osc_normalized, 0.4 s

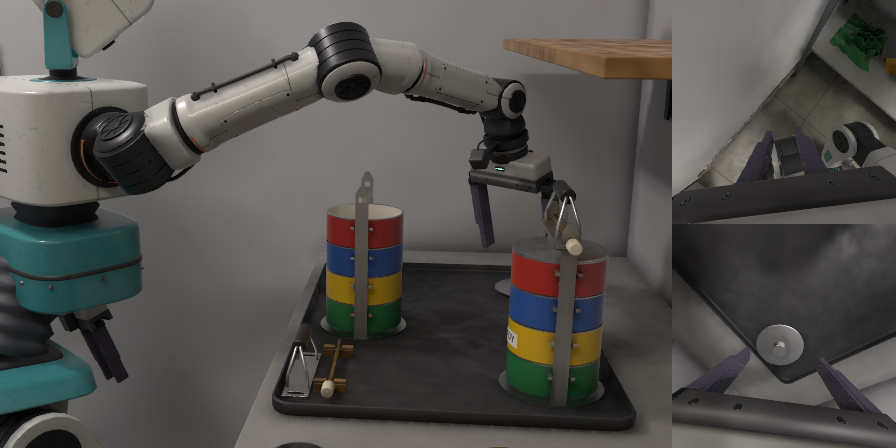R 605 -503 906, 28 -1 -96, 4 100 1, 122. L 211 158 589, 29 -21 -93, -6 -98 21, 40. Base. Camera -541 -1242 1265, 68 70 -24, 72 -70 0

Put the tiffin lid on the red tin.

[0.074, -0.039, -0.123, -0.010, -0.019, -0.053, -0.91, 0.000, 0.000, 0.000, 0.000, 0.000, 0.000, 0.38, 0.000, 0.000, 0.000]
